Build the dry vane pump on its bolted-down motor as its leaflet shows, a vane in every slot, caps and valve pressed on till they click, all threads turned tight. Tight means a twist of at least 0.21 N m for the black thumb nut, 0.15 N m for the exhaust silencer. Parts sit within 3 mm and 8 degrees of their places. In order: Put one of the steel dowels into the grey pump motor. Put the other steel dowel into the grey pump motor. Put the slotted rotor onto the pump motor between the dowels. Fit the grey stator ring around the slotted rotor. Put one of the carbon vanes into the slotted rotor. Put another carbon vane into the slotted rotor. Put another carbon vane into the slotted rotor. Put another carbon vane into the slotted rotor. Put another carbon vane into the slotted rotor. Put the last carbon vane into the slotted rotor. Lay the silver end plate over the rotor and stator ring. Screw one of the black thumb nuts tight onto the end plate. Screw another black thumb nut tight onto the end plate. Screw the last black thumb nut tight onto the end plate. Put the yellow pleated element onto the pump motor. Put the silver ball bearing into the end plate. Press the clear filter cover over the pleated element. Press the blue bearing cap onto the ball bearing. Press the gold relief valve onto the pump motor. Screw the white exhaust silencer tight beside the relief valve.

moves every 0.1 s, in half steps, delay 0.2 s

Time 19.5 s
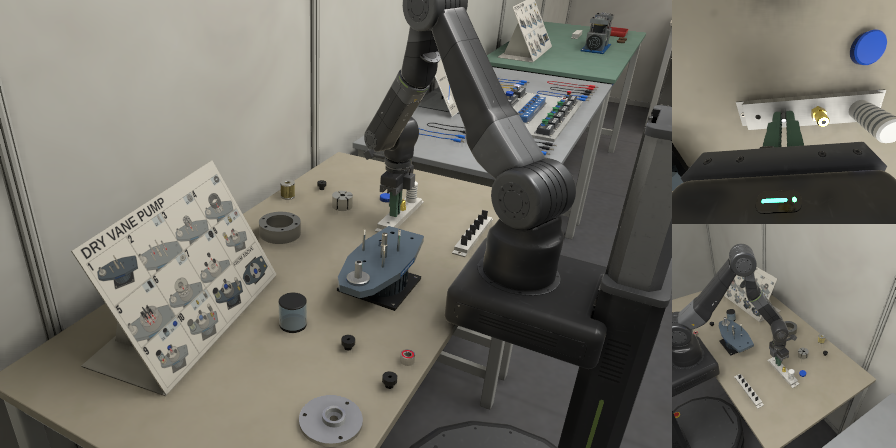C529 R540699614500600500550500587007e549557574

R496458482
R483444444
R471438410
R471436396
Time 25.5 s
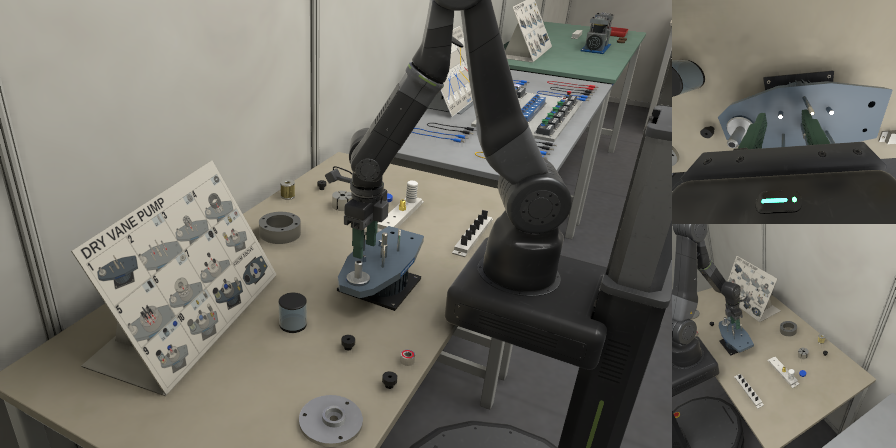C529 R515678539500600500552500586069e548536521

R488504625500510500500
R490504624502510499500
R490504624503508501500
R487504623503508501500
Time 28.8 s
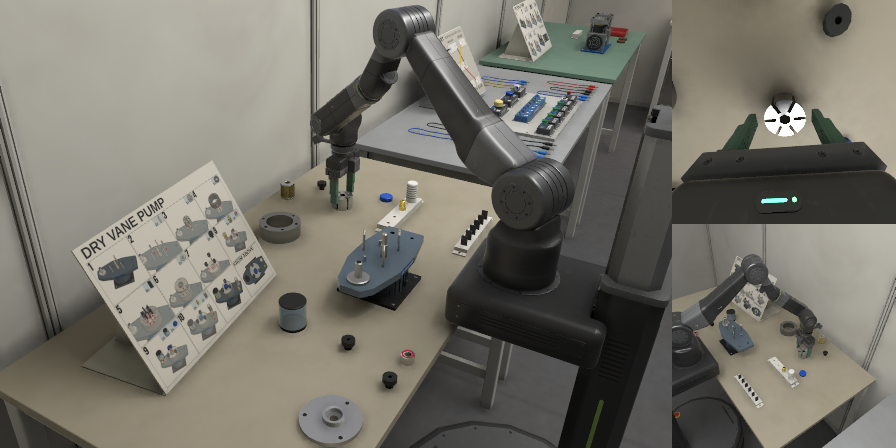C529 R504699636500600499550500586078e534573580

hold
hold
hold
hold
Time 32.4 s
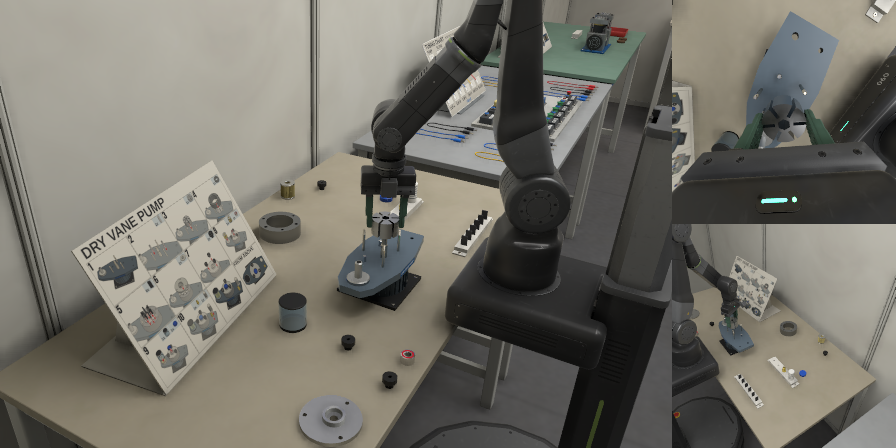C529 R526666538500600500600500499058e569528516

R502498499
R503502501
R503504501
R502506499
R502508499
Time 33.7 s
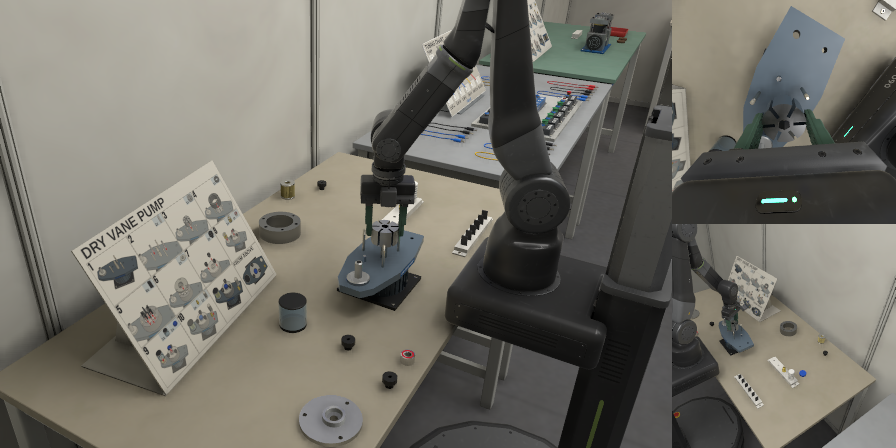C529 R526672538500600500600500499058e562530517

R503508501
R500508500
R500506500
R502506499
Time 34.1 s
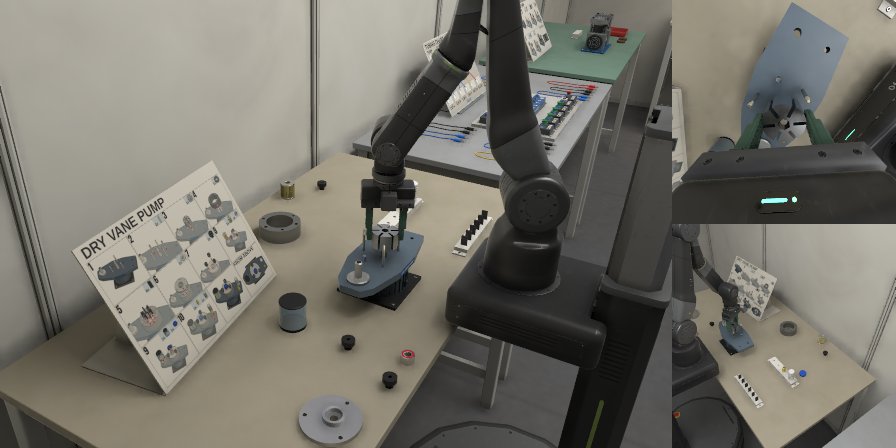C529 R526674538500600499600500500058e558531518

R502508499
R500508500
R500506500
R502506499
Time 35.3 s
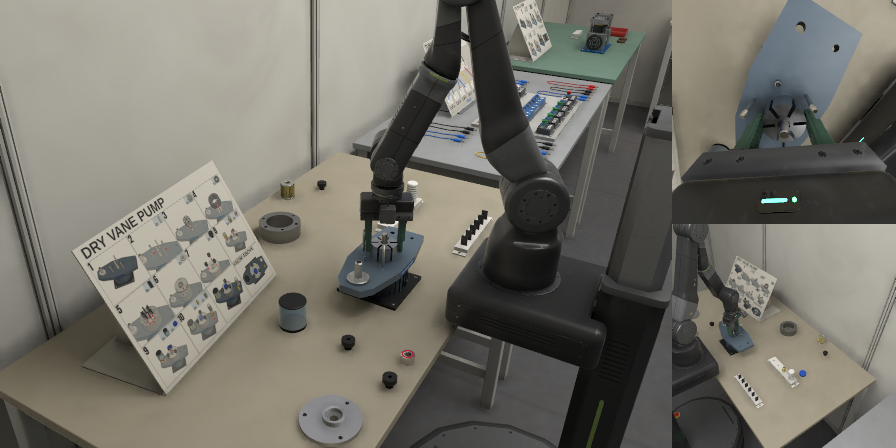C529 R526681538500600499600500500058e549535519

hold
hold
hold
hold
R500500500500500500510
R500500500500500500508
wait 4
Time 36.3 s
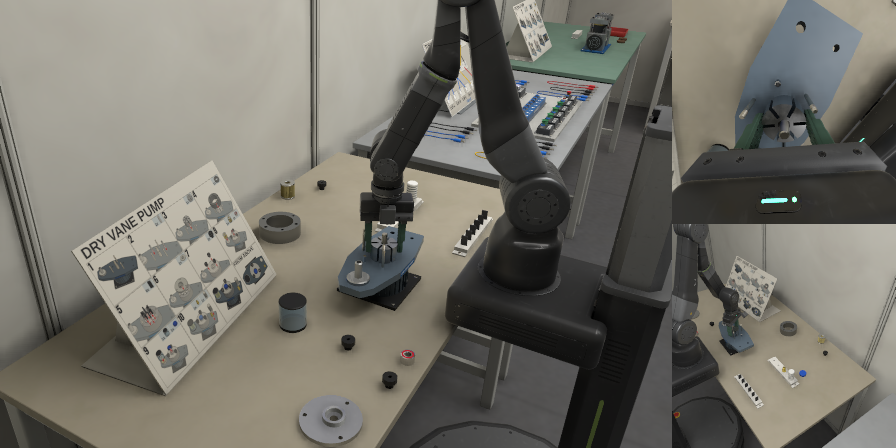C529 R526681538500600499600500500068e549535519

R502498499
R502484499
R503462501
R498432505
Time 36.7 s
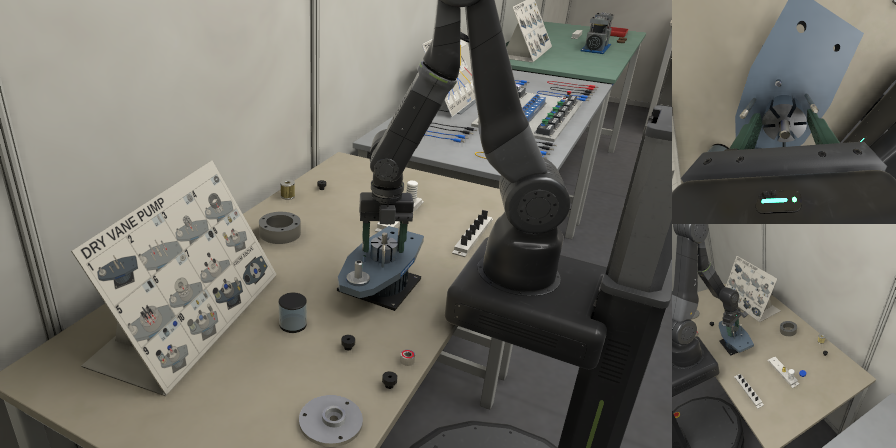C529 R526681538500600499600500500066e549535519

R491406510
R472406529
R449424549500500500540
R427458565502480499540
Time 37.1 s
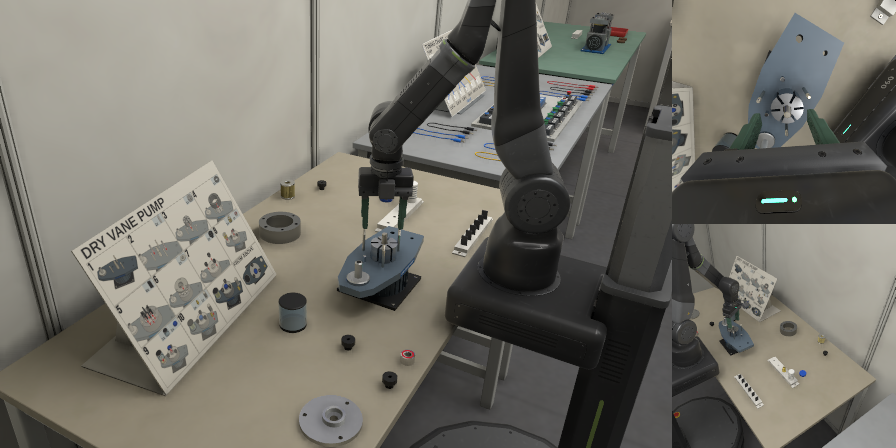C529 R523662541499600499600501500066e571528517

R418494575502452499540
R416522577500442500540
R420536576500446500534
R422546573502452499500
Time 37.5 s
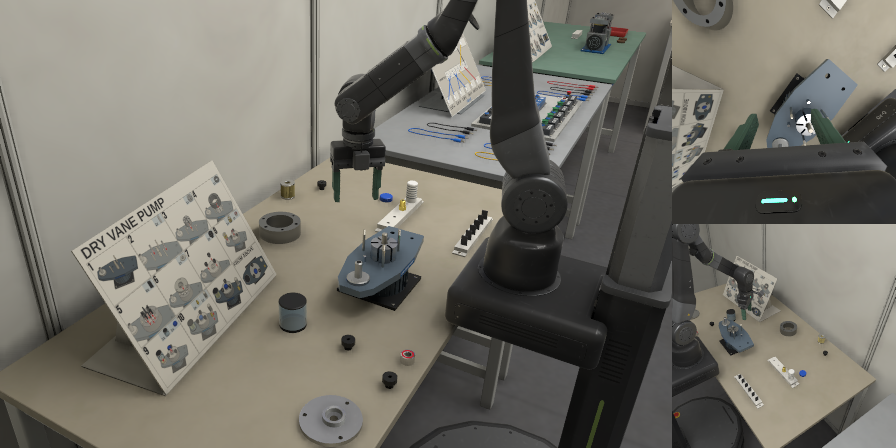C529 R506659556500600499596500529097e559532524

R423552573503458501500
R425554570501462502500
R427554570501464502500
R425554570501464502500
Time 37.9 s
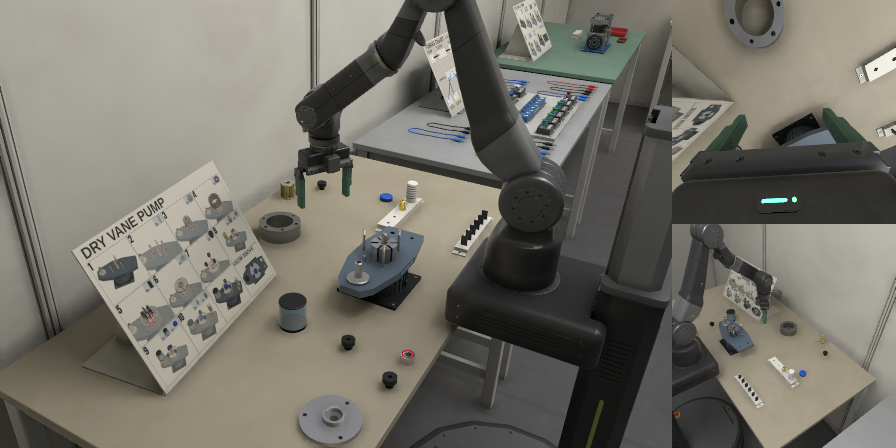C529 R491668571500600500583500556110e544540532

R425554570501462502500
R429552564503464501500
R435548558503468501500
R452536544501476502500
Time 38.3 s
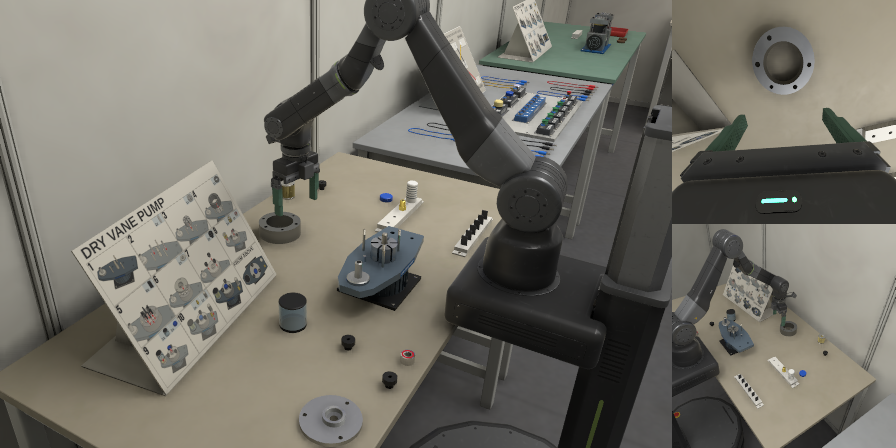C529 R472682588500600500561500579110e524558546

R470522529501486502500
R486510515501494502500
hold
hold
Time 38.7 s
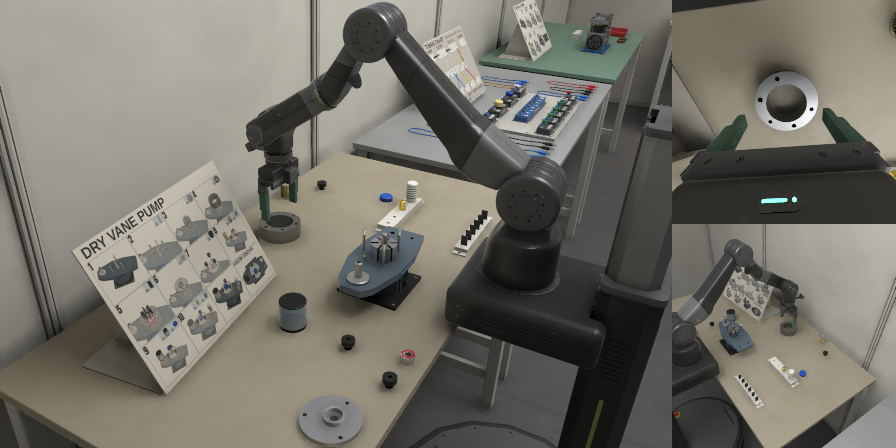C529 R464687595500600500551500586110e518567551

hold
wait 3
R501498497
hold
hold
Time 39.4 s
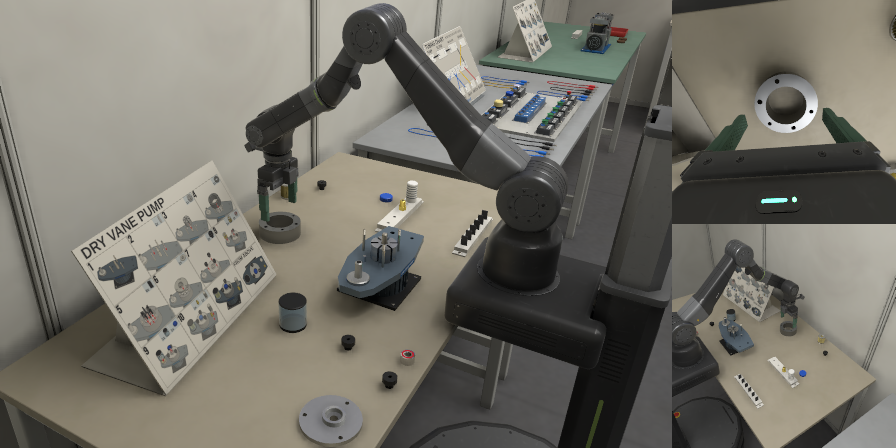C529 R464687595500600500551500586110e518567551

R511510496
R523522492500498500500
R524534490
R520542491
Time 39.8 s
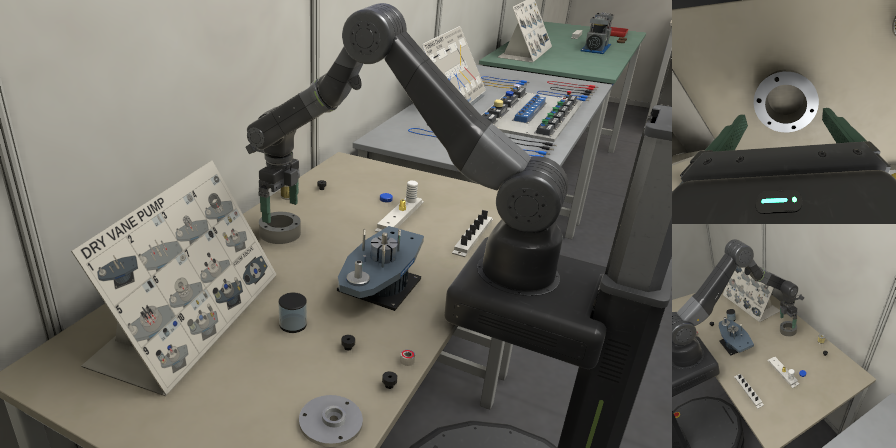C529 R466690594500600500550500587110e518567551

R511540496
R497532503
R488524508
R482514510
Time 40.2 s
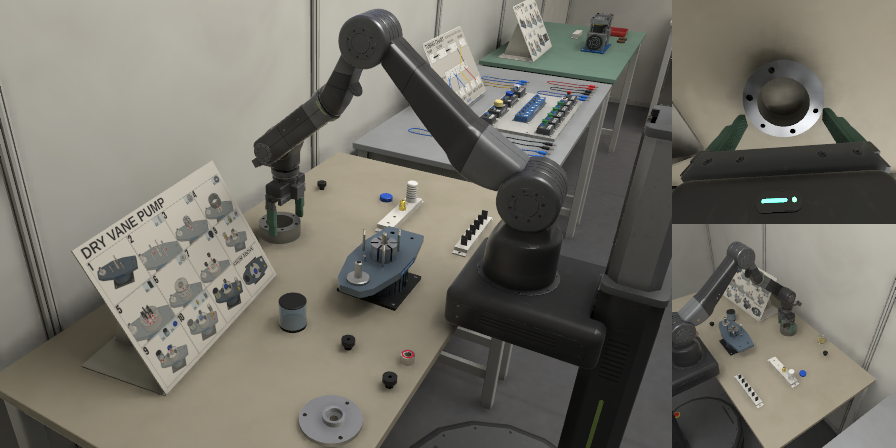C529 R468699594500600500550500587110e515571553

R484508510
R486504507
R493502504
hold
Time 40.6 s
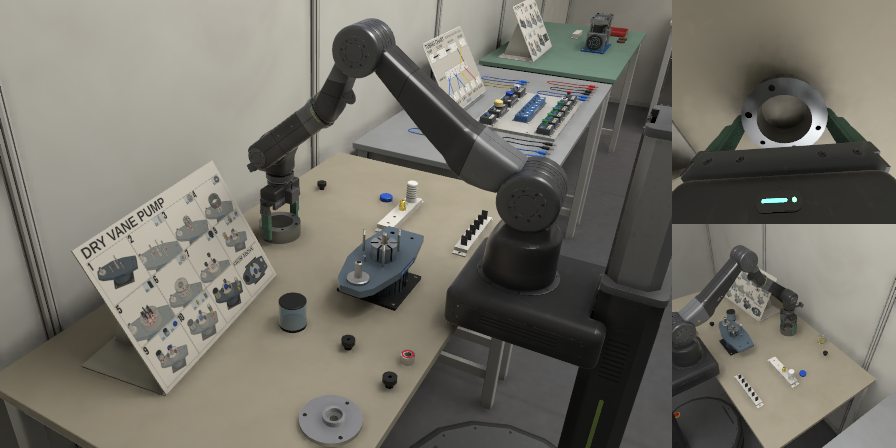C529 R464701596500600500550500587110e513575554

hold
R502498499500500500486
hold
hold
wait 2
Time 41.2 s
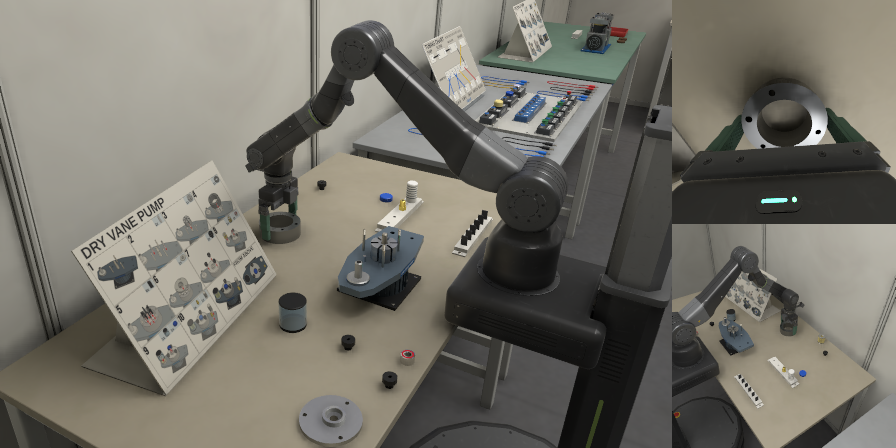C529 R464702596500600500550500587110e512576554

hold
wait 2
R503478497
R509452490500500500500
R525420475
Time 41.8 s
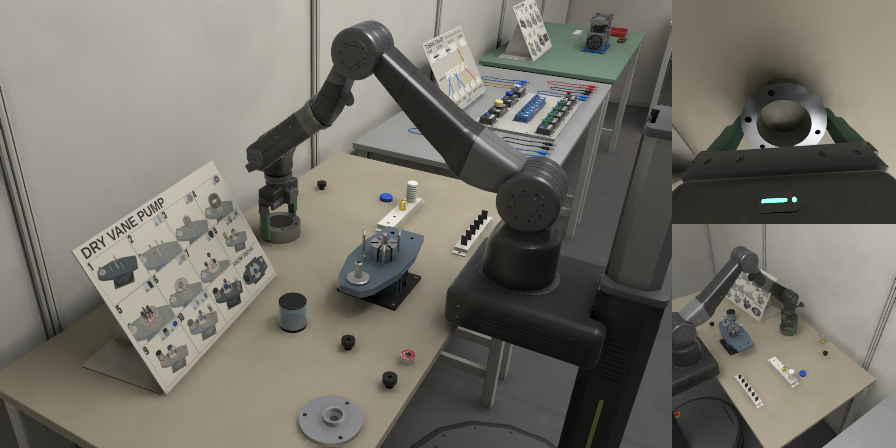C529 R464701596500600499550500587107e513575554

R545400457501506502500
R548416454500534500500
R543442460500564500500
R543458460500578500500
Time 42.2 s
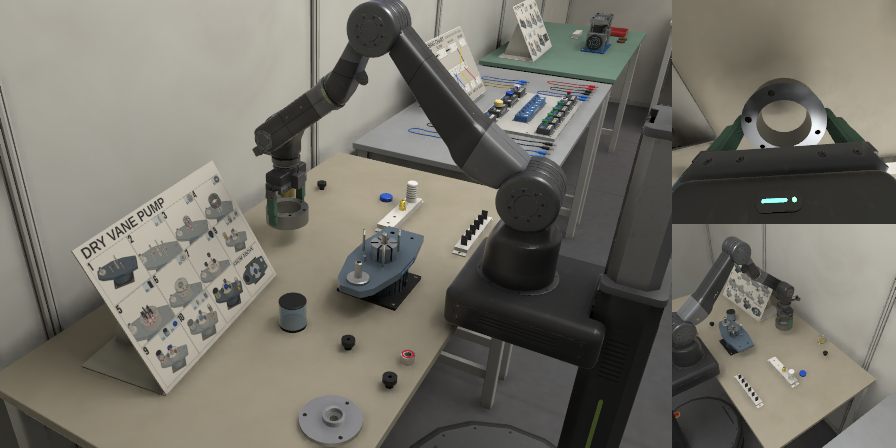C529 R472684588500600500560500580107e522560547

R550456453500580500500
R564452440500580500500
R572450433500582500500
R577448427500582500500
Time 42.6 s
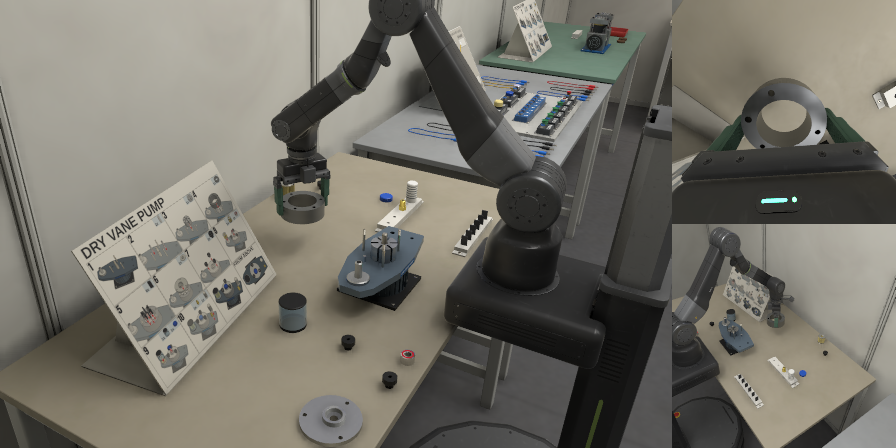C529 R483676578500600500595500531107e532548539

R577448427500582500500
R577448427500582500500
R575450430498582501500
R570454434498582501500
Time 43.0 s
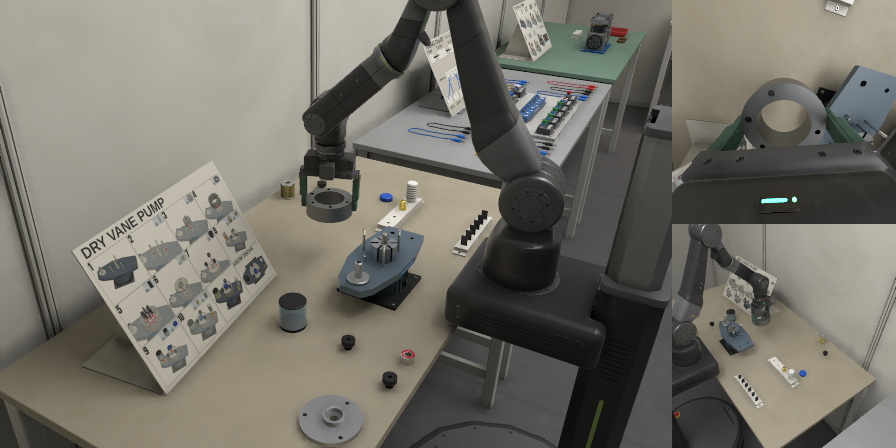C529 R498668564500600501597500475107e544539531

R562460441500582500500
R551470453500580500500
R542478462500574500500
R536484464500556500500
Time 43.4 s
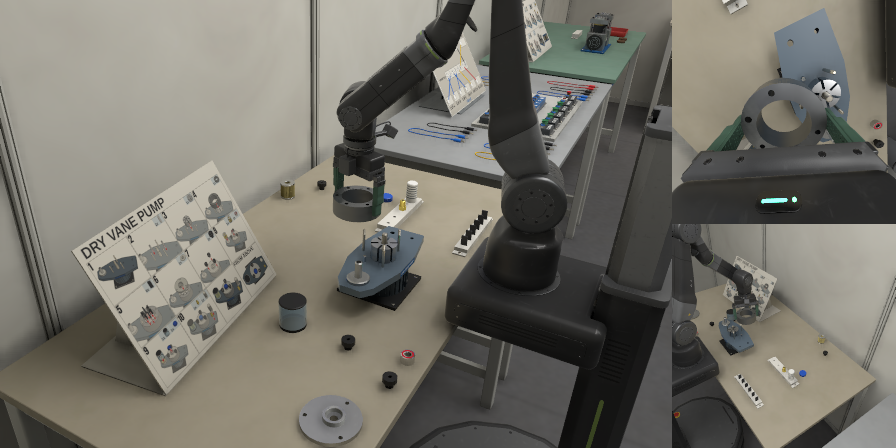C529 R514659549500600501556501417107e566529520

R536490464500534500500
R539506466498516501500
R536522469
R523526480
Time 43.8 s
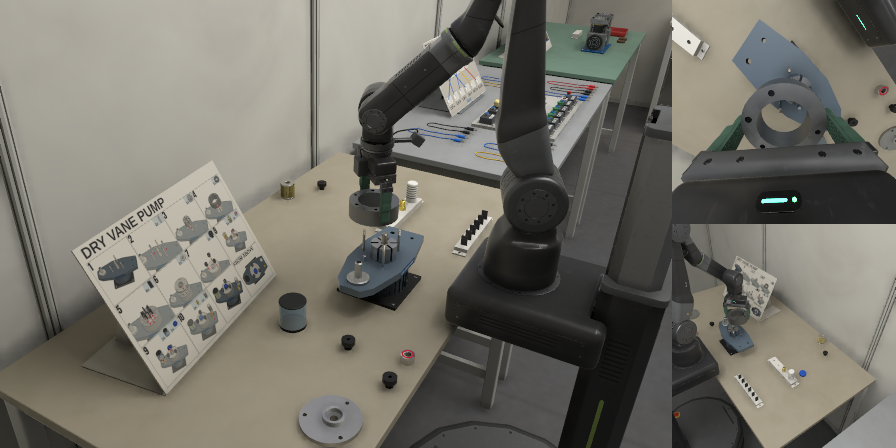C529 R522660541500600500529500404107e573527517

R509522490
R504510499
hold
R502492499
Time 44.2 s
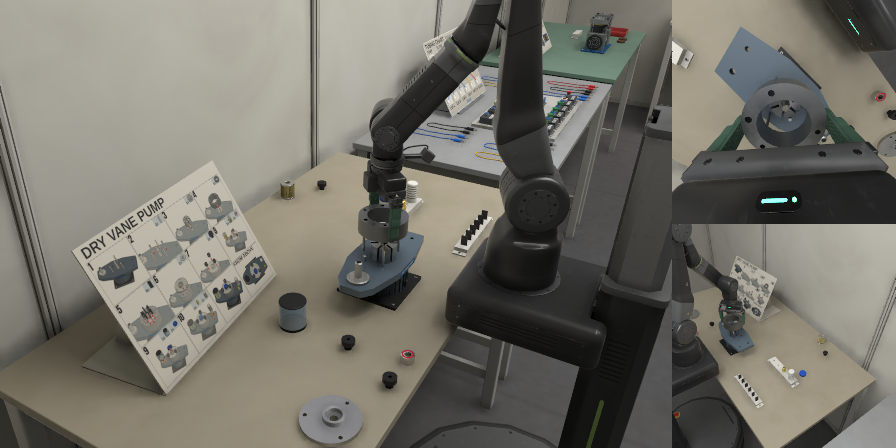C529 R525666538500600500529500404107e569528517

hold
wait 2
R503494501
R503496501
R502498499
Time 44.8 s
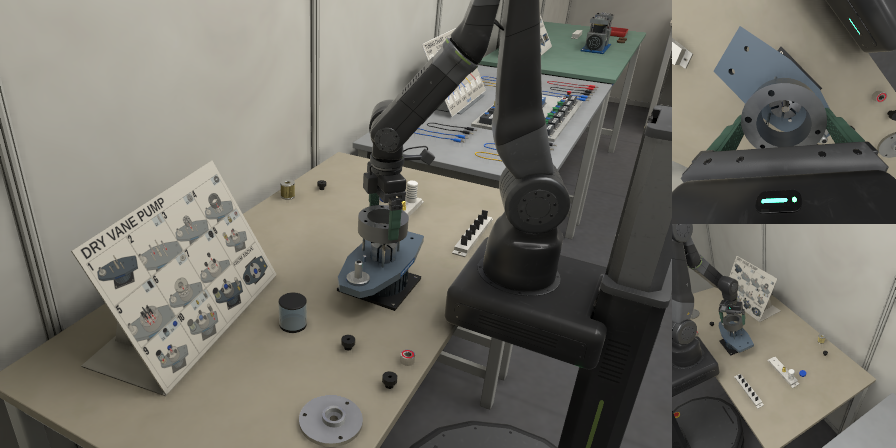C529 R525666538500600500529500404107e568528517

R500502500502500499500
R500504500
R502502499
R504502499
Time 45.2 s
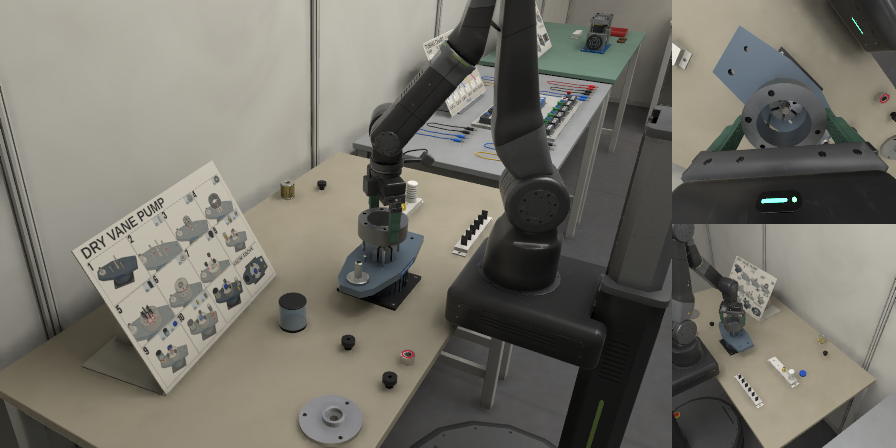C529 R525668538500600501529501404107e566529517

R502504499
R502504499
R502502499
R502502499
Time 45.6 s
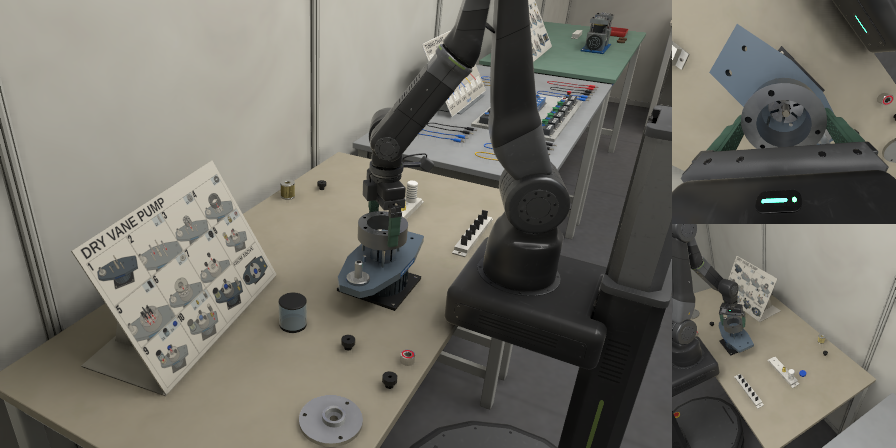C529 R525671538500600501529501404107e563530517

R502502499
R502506499
R502492499500500500500
hold
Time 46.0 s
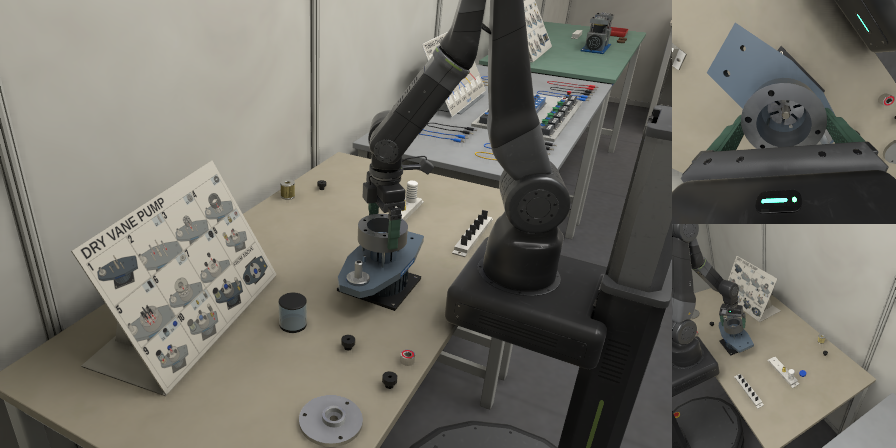C529 R525672538500600500529500404107e561530517

hold
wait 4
R500490500
R501490502
R503494501
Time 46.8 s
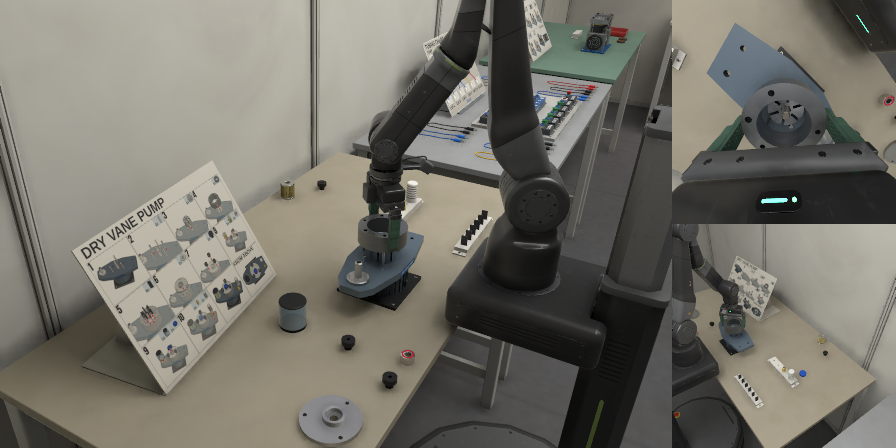C529 R525672538500600500529500404107e562530517

R502500499
R502502499
R502502499
R502502499
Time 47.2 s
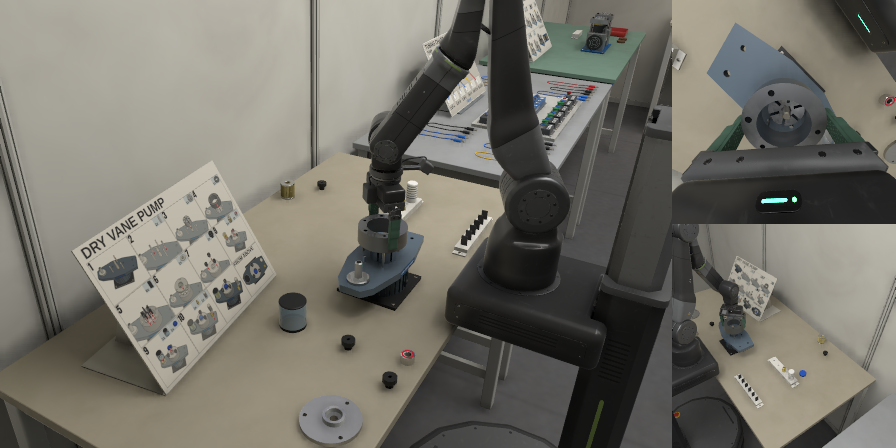C529 R525672539500600500529500404107e561531518

R502504499
R502504499
R502502499
R503502501
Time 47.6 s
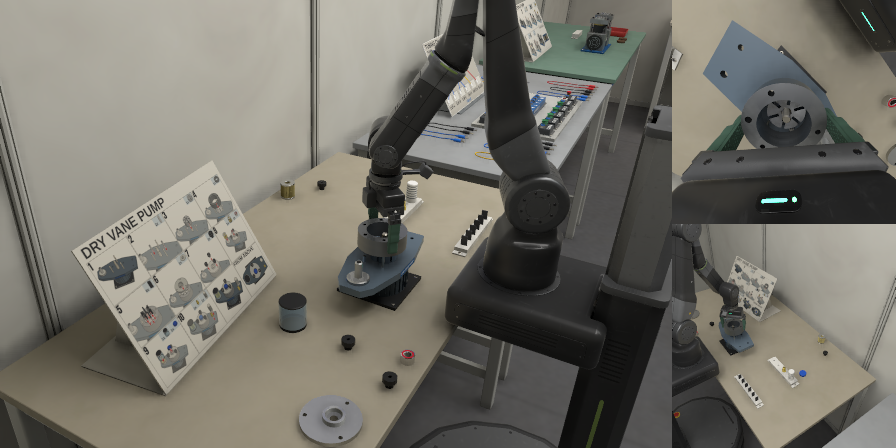C529 R525675538500600500529500404107e556532518

R503502501
R502504499
R502504499
R502502499
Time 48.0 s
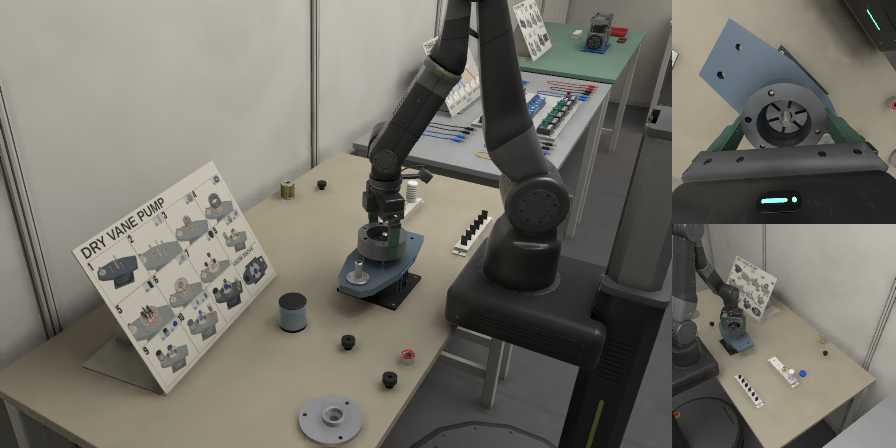C529 R525678539500600500529500404107e553533518

R502502499
R502502499
R502502499
R502502499
